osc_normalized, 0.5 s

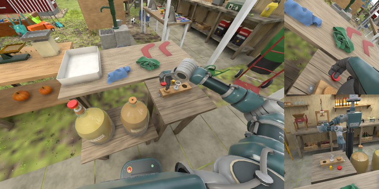R 539 -212 142, 0 1 -100, 99 16 0, 58, tips 15 10 124, 24 83 125, 6 84 125, -10 40 66, -22 39 59. Base. Camera 127 -14 598, 61 -7 -79, -13 -99 0

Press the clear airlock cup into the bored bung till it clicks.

[0.227, -0.620, -0.044, 0.000, 0.000, 0.000, -0.21, 0.000, 0.000, 0.000, 0.000, 0.000, 0.000, 0.000, 0.000, 0.000, 0.000, 0.000, 0.000, 0.000, 0.000, 0.000, 0.000, 0.000, 0.000]
